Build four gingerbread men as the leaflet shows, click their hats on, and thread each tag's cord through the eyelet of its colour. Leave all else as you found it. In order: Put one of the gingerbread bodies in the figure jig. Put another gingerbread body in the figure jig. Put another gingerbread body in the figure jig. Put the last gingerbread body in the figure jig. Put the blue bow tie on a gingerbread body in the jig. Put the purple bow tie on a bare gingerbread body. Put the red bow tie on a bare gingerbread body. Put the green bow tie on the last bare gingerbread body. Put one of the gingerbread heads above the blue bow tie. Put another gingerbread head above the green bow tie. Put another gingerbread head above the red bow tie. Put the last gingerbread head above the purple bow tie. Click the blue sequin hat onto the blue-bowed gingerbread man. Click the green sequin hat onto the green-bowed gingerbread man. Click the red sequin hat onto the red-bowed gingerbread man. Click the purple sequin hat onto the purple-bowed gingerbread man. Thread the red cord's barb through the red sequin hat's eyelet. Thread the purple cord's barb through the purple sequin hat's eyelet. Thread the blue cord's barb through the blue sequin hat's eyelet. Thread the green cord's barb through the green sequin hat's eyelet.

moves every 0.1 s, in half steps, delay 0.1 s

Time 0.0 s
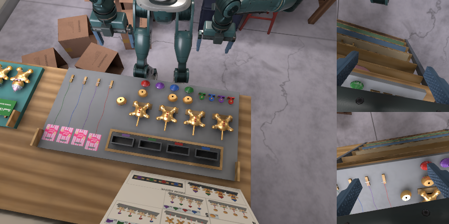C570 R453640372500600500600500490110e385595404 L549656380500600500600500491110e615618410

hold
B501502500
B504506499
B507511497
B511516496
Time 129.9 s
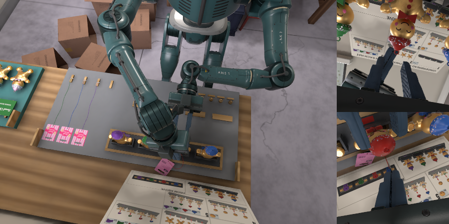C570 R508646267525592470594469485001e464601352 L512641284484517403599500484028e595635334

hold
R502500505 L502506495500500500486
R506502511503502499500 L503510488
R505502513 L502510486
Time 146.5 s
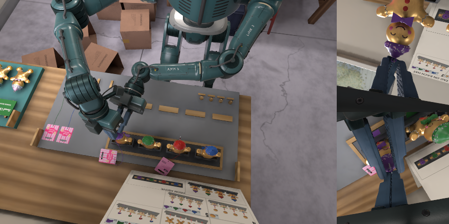C570 R457647283510595470591479464001e427603370 L459643287464517408593500464015e553632344

hold
hold
hold
hold
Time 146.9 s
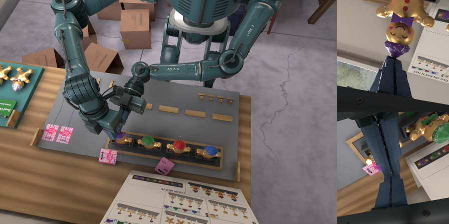C570 R457647283510595470591479464001e427603370 L459643287464517408593500464001e553632344

hold
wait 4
R500500500500500500513
hold
hold
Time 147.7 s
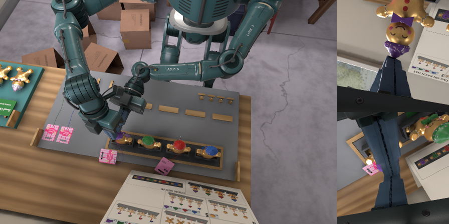C570 R457647283510595470591479464006e427603370 L459643287464517408593500463000e553632344

hold
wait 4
R500494496 L499500502
R499484488 L501500507
R498466486 L502500510
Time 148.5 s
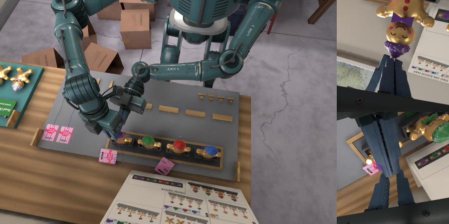C570 R456646283510595470591479464013e428602369 L459643287464517408593500464001e553632344

R500450491 L502500510
R486438498 L501500512
R461434505e499466508 L501500512
R432448510 L501498512
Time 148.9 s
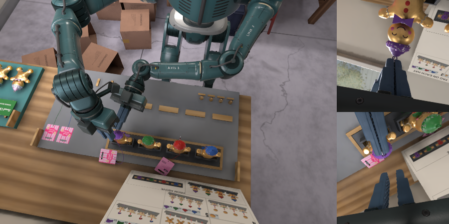C570 R454634281510595470591479464013e430596369 L459643289464517408593500463001e554633344

R408476514500502500500 L502496514
R397500525500506500507 L501498512
R398514538502512501500
R417522551504522502500e452506555 L499500502
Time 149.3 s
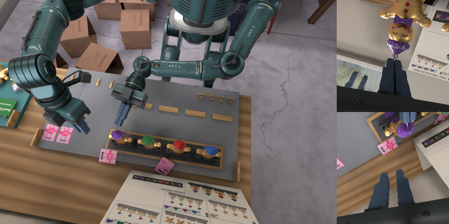C570 R437630285510595470590479462015e425596374 L460643292464517408593500464001e555633344

R440532561505530502500e451506561
R459536567505536502500e454514560
R470538568505538502500
R475538568507538503500
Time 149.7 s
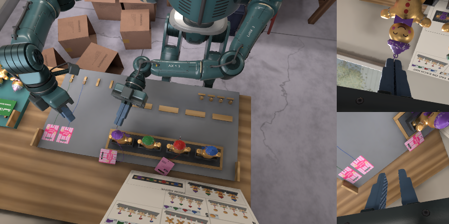C570 R423636298502596472580482443020e414599387 L460643292464517408593500463001e555633344

R477538566508536501500
R477538566506536501500
R476538568505536502500
R476536568507536503500
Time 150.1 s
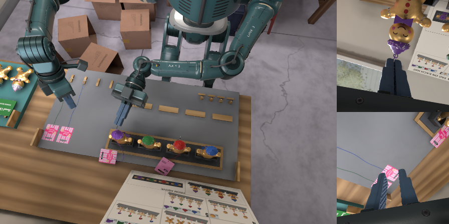C570 R417645315492597478558486420020e406603402 L460643292464517408593500463001e555633344

R477536566508536501500
R477538566506538501500
R476538568506538501500
R478536569506536501500
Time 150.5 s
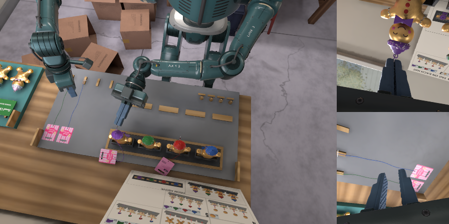C570 R412653328486598485537491408020e404605410 L460643292464517408593500463001e555633344

R478536569507536503500
R476536568507536503500
R478538569506536501500
R479538567506536501500
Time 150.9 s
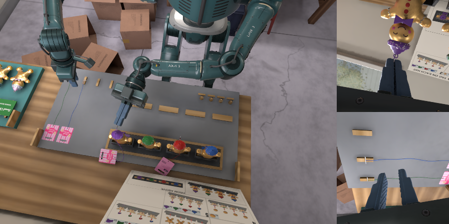C570 R408661344481598494510496401020e402608420 L460643292464517408593500463001e555633344

R482536562505534502500
R485536548505526502500
R491540525504514502500
R496534509
